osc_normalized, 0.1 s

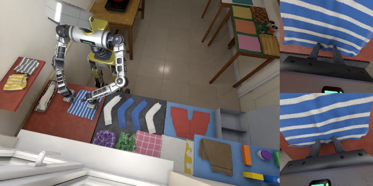R 444 -142 794, 0 0 -100, 100 -1 0, 41. L 448 87 794, 0 0 -100, -100 2 0, 40. Base. Camera 776 557 1980, -43 -9 -90, -25 97 2

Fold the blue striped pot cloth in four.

[-0.002, 0.000, -0.003, 0.000, 0.000, 0.000, 0.39, 0.000, 0.000, 0.000, 0.000, 0.000, 0.000, 0.37, 0.000, 0.000, 0.000]
